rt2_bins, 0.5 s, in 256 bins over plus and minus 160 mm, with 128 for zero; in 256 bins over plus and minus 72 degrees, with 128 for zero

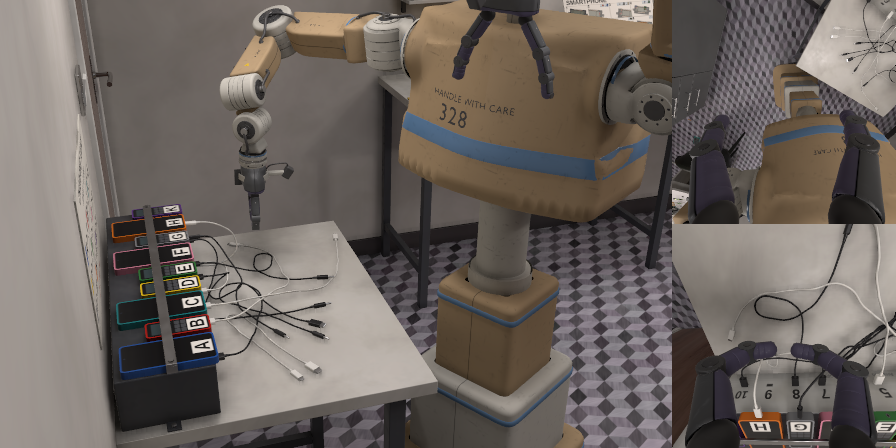R 219 -500 107, 1 -5 -100, 60 80 -3, 14, tips 0 -16 130, 0 15 131. L 254 124 559, 0 0 -100, 0 -100 0, 126, tips 0 75 146, 0 -74 147. Base. Camera 1204 715 870, -64 -63 -44, -69 72 -2

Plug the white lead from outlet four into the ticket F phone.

0 103 49 104 130 126 123 226 128 128 128 128 128 128 128 128 128 128 128 128 0 128 128 128 128 128 128 128 128 128
